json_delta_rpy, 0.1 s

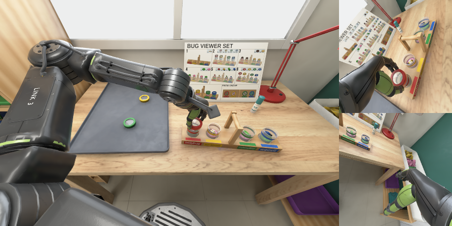R 194 -467 919, 0 0 -100, 99 -14 0, 96, tips 15 -12 123, 21 106 124, 4 106 125, -13 107 122, -28 104 102. L 423 39 837, 1 -1 -100, -89 45 -1, 48, tips 16 -13 124, 24 -76 125, 6 -76 125, -10 -43 56, -22 -42 51. Base. Head 20 45. Camera 96 26 1192, 67 24 -71, 34 -94 0

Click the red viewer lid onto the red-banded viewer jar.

{"left": {"position": {"x": 0.0, "y": 0.6, "z": -0.3}, "grip": 0.35}}
